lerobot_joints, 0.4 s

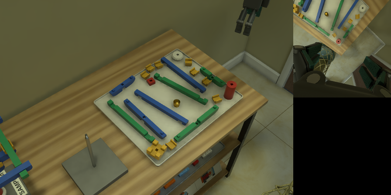R joints 151 58 37 127 -66 -76 51, 557 -305 383, 0 0 -100, 0 -100 0, 112. Torso joints 704. Base. Camera 407 716 1147, 31 -55 -78, -87 -48 0
{"j1.pos": 150.8, "j2.pos": 58.1, "j3.pos": 36.5, "j4.pos": 126.7, "j5.pos": -65.9, "j6.pos": -76.3, "j7.pos": 51.4, "grip.pos": 100, "t1.pos": 704.0, "forward.pos": 0.0, "left.pos": 0.0, "turn_left.pos": 0.0}

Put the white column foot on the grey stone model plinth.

{"j1.pos": 151.2, "j2.pos": 58.2, "j3.pos": 36.6, "j4.pos": 127.1, "j5.pos": -65.8, "j6.pos": -76.4, "j7.pos": 51.7, "grip.pos": 100, "t1.pos": 704.0, "forward.pos": 60.2, "left.pos": 2.9, "turn_left.pos": 5.9}
